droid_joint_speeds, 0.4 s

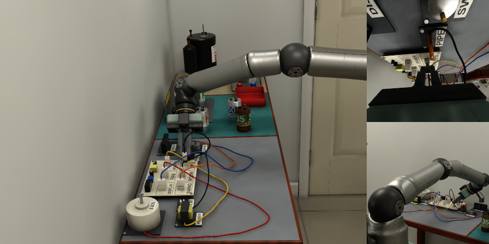R joints -5 76 -33 42 78 88 62, 753 84 54, 0 72 -70, -100 0 0, 13. Torso joints 475. Camera 590 1291 700, 12 -91 -41, -99 -9 -8

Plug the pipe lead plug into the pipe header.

[0.00, 0.06, 0.02, -0.03, 0.00, -0.04, -0.01, 1.00, 0.000]
